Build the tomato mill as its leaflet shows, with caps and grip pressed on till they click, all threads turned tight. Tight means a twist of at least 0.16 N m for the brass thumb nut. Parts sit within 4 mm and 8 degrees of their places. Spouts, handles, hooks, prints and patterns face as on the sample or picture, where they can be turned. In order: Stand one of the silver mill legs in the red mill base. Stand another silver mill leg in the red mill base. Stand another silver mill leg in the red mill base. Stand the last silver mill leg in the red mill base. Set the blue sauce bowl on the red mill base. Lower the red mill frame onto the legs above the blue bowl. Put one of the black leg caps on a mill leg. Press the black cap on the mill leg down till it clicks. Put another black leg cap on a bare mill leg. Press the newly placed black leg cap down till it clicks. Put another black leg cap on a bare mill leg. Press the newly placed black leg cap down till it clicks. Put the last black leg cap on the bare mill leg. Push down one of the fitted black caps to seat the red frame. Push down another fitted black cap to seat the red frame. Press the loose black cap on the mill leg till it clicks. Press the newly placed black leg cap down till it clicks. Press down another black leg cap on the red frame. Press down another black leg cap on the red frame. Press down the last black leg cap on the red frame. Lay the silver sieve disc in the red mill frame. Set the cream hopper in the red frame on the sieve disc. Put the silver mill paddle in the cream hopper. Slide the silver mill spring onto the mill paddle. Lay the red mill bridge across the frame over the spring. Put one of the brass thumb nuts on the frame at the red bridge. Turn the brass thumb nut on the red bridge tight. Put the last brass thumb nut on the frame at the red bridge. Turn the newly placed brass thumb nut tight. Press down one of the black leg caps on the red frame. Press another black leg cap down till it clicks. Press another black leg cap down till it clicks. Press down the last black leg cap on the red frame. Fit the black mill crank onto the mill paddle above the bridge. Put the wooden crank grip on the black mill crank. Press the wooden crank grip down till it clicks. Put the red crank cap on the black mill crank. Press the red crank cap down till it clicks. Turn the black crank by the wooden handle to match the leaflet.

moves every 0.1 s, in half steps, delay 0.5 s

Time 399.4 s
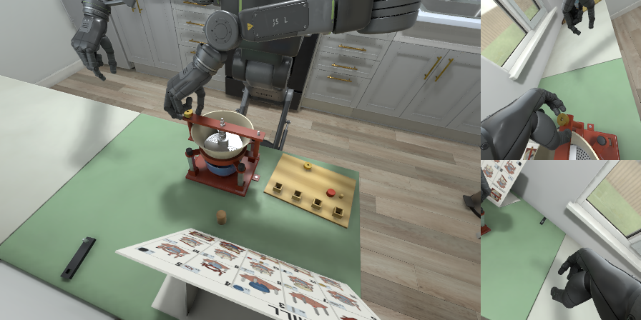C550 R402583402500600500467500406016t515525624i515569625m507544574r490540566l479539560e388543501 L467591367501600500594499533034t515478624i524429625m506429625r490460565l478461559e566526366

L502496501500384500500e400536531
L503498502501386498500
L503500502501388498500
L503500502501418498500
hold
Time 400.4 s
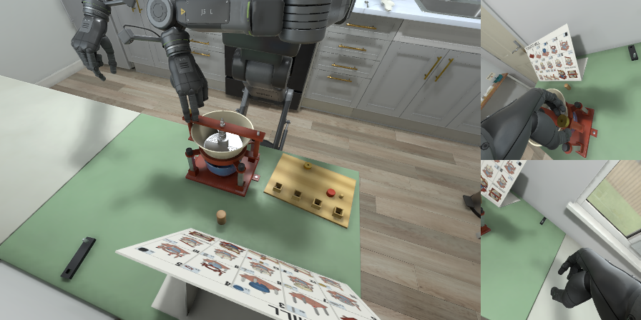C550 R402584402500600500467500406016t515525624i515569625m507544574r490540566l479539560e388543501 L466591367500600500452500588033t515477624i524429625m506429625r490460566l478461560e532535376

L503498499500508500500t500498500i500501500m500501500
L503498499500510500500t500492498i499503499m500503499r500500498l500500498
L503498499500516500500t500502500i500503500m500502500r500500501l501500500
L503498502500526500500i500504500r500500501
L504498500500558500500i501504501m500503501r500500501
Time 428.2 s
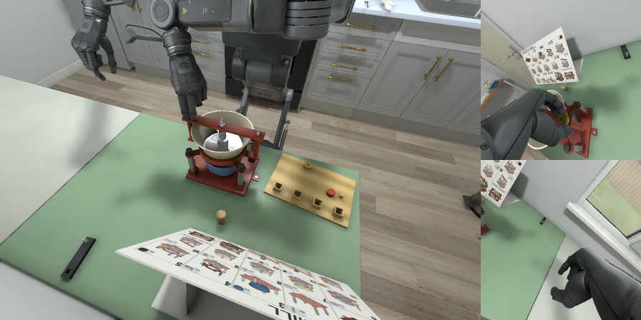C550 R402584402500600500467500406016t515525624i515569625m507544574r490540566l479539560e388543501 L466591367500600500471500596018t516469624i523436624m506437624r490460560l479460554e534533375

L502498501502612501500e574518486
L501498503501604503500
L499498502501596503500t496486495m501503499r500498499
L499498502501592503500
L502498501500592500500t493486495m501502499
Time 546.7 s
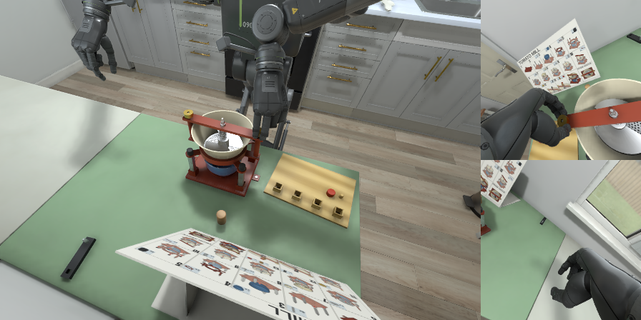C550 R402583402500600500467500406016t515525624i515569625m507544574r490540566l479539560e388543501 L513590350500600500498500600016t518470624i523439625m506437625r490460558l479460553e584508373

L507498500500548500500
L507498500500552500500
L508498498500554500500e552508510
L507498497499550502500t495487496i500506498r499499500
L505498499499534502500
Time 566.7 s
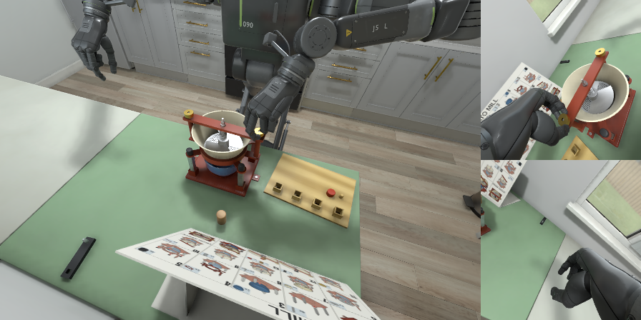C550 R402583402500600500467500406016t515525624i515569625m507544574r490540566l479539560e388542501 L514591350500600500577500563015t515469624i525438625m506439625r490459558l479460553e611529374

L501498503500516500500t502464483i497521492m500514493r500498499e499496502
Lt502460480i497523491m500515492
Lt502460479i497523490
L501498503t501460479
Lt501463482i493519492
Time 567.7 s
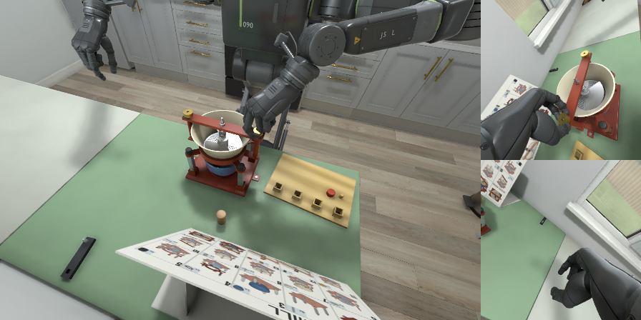C550 R402583402500600500467500406016t515525624i515569625m507544574r490540566l479539560e388543501 L514591350500600500589500545012t518468624i529440625m505440624r490457556l478458551e612529375

L502498501500520500500t500467484i495518492m500515492
L502498501500518500500t500464482i495521491m500517491
L502496501500514500500t500462481i496523490m501518491
L502496501t500463481
Lt499463481
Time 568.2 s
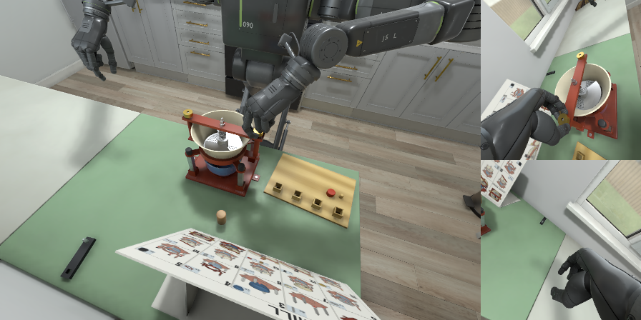C550 R402583402500600500467500406016t515525624i515569625m507544574r490540566l479539560e388543501 L513591351500600500593501537014t518468624i526438625m505440625r490457556l478458551e612530375

Lt497462480m498515492
hold
Lt497475490i492513495m498509496
Lt500496499i498502499m501502499
Lt501501500i501499500m501500500
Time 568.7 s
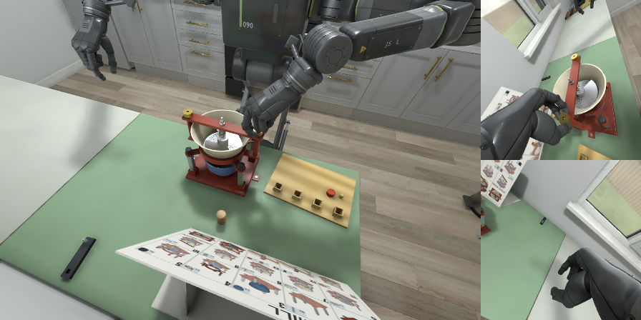C550 R402583402500600500467500406016t515525624i515569625m507544574r490540566l479539560e388543501 L514591350499600500596501527012t521468624i530439625m508441624r490457556l478458551e612531374

Lt501502500i502499500m501499500
Lt500502500i501499500m501498500
Lt500502500i500498500m501497500
Lt497506500i498493500m501492500r500502504l500501503
Lt495509500i496490500m500487500
Lt495507500i496492500m500487500r500502507l501502506
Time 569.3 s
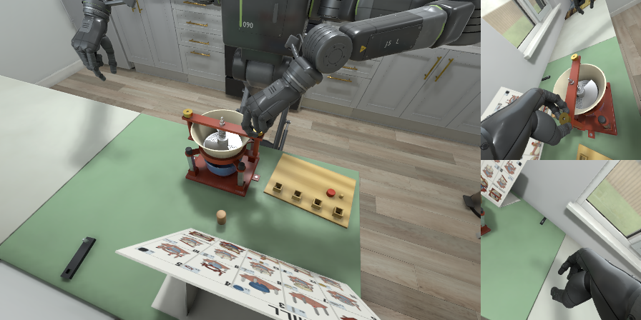C550 R402583402500600500467500406016t515525624i515569625m507544574r490540566l479539560e388543501 L514590350500600500596500527015t521469624i531438625m507440625r490457556l478458551e612531374

Lt496503500i496496500m498494500r500500504l500501503
Li496499500m498500500r500500504
Lr500500502l500500502
Lr500500502
Lr500500502
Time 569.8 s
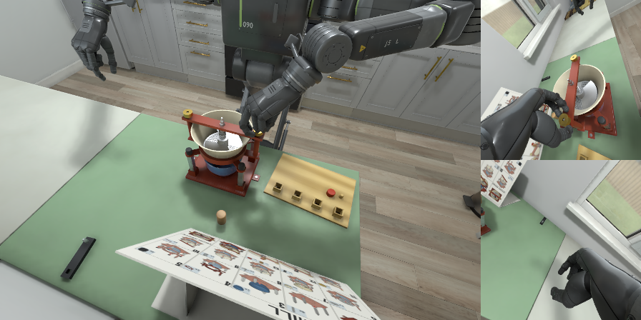C550 R402583402500600500467500406016t515525624i515569625m507544574r490540566l479539560e388543501 L513590351500600500596501526029t519476624i530432625m508432625r490458558l478459553e612531374

Ll501500502
Lr500501501
Lr500501501
Lt500499500l500501501
L501498503t500495500i500504500m500504500
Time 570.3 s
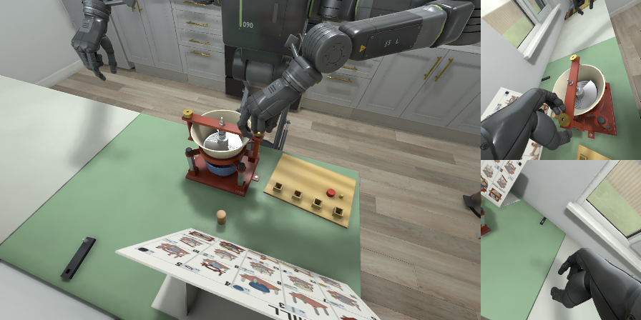C550 R402583402500600500467500406016t515525624i515569625m507544574r490540566l479539560e388543501 L513590351500600500596500526037t516479624i524428625m506427625r490459564l478460557e612531374

L500498504
hold
L501500503t499496500i500504500m500504500
Lm500504500
Lt500497500i500504500
Lt500496500i500504500m500504500
Lt500496500i500504500m500504500
Lt500501500i500504500
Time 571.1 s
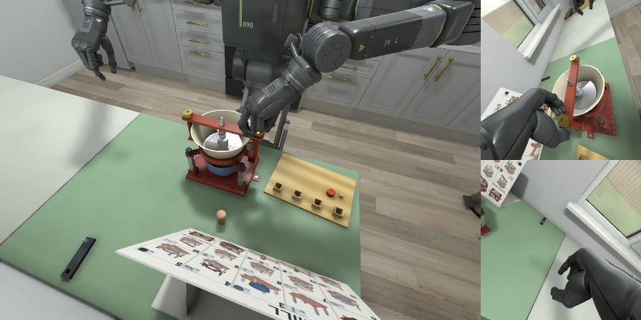C550 R402583402500600500467500406016t515525624i515569625m507544574r490540566l479539560e388543501 L513590351500600500596500526029t516474624i524431625m506431625r490460566l478461560e612531374

Li500504500m500499500
Lt500494499i499501500m500502500
Lt502476492i498508497m500509496r500500498l501499498
Lt503467487i497513494m499515493r500500497
Lt503470488i498514494l501500497
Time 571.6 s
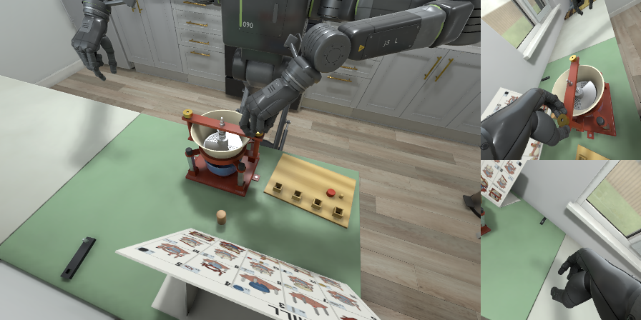C550 R402583402500600500467500406016t515525624i515569625m507544574r490540566l479539560e388543501 L513590351500600500596500526020t515471625i524437625m506436625r490460566l478461560e612531374

Li498514495m499515494r500500497l500500497
Lr500500497
Lr500500497l500500498
Lr500500497l501499498
L500496500500506500500
L500496500500514500500m499515493r500499497l500499498
L500498500500520500500
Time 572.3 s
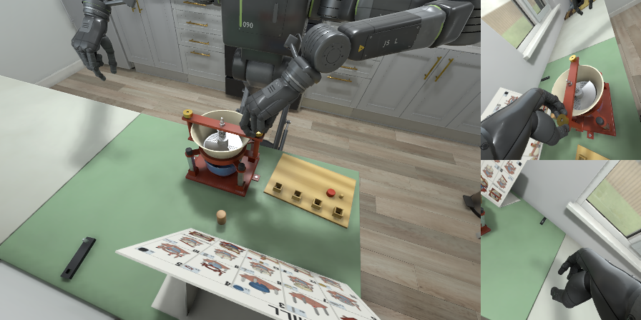C550 R402583402500600500467500406016t515525624i515569625m507544574r490540566l479539560e388543501 L513591351500600500596500526016t515468624i524439624m506436625r490460563l479461557e612531374

L502498501500524500500l500500498
L502498501500524500500
L502498501500522500500r499499499l500499498
L502498501500516500500t501467486i497515494m501516493l500499499
Lt501464483i497517493m500517492
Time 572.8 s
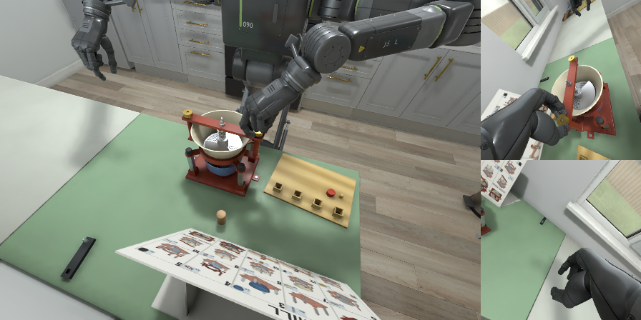C550 R402583402500600500467500406016t515525624i515569625m507544574r490540566l479539560e388543501 L513590351500600500597500523015t515469624i524440625m506437625r490460559l479459554e612532374

Lt501460480i496519492m500518491r500499499
hold
Lr500499499
L501498498500504500500i498520491m500519490
L501498498500510500500t499466484i499518493m500516492r500499499e497500498
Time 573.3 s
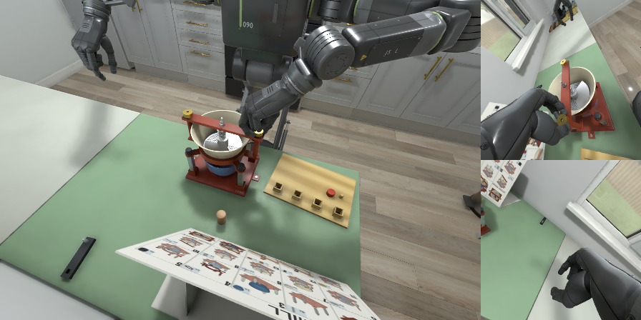C550 R402583402500600500467500406016t515525624i515569625m507544574r490540566l479539560e388543501 L513591351500600500600500505015t518468624i524439625m505438625r490458557l478459551e611534373

L501498498500516500500t497472488i500514495m501513494e495502497
L501498498500520500500t497470486i499515494m501514493
L500498500500522500500t498466484i498517493m501516492
L502498501500522500500t498462481i497519492m500517491
L502496501499520502500t497461480i497520492m500518491
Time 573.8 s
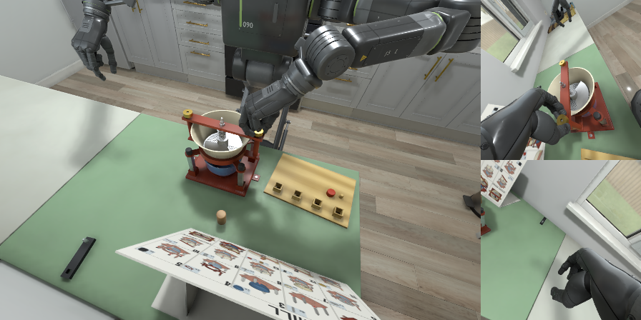C550 R402583402500600500467500406016t515525624i515569625m507544574r490540566l479539560e388543501 L513590351500600500600500504014t517468624i522439625m505438625r490457556l478458551e611534373

hold
Li497516493
hold
Lt496462480i496514494m500520490
hold
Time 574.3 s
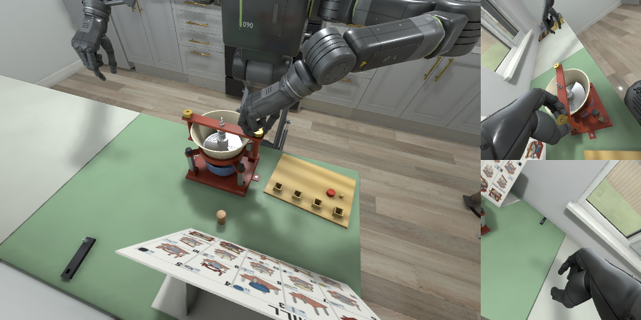C550 R402583402500600500467500406016t515525624i515569625m507544574r490540566l479539560e388543501 L513590351500600500599500489014t519468624i524439625m506438625r490457556l478458551e609536372

L500498500500506500500
L499498497500510500500
L499498497500512500500
L499498497500512500500
L499498497500510500500t495462480
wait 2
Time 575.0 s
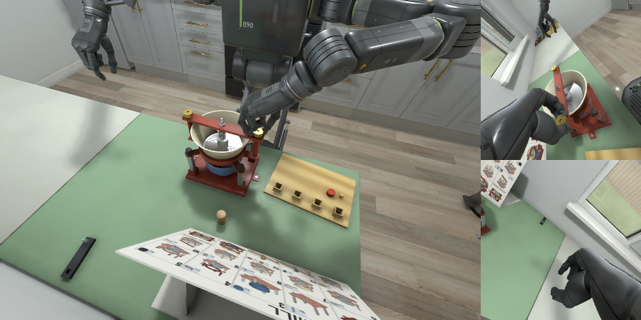C550 R402583402500600500467500406016t515525624i515569625m507544574r490540566l479539560e388543501 L513590351500600500599500483012t517467624i523442624m504437625r490457556l478458551e609537372

hold
Lt497476490i499509496m501513494
Lt499496499i500502500m500502500
Lt500501500i500499500m500499500
Lt499501500i499499500m500498500
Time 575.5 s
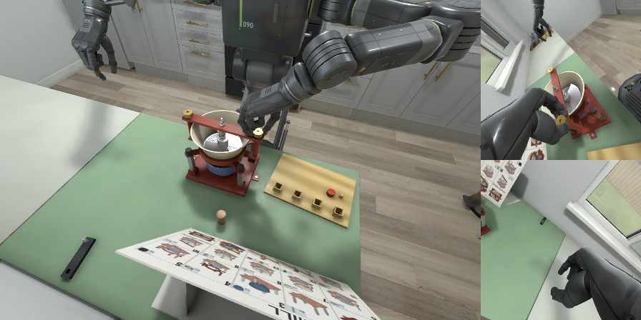C550 R402583402500600500467500406016t515525624i515569625m507544574r490540566l479539560e388543501 L513590351500600500597500476012t518467624i523442624m504437625r490457556l478458551e607538371

Lt498501500i499498500m500498500
Lt498501500i500498500m500497500
Lt497507499i500491500m500493500r500502502l500501502
Lt496511499i501487500m501491500r500501504l500501503
Lt495510499i501487500m502494500r500503505l501503504
Lt498505500i501495501r500501506l501501505
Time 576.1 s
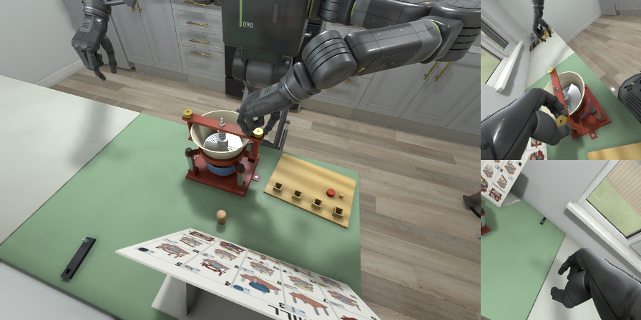C550 R402583402500600500467500406016t515525624i515569625m507544574r490540566l479539560e388543501 L513590351500600500597500475018t519470625i523440624m504436625r490457556l478458551e607538371

Lt499500501m501500500
Lt500498501r500500504l500500503
hold
Lr500500502l500500502
Lr500500502
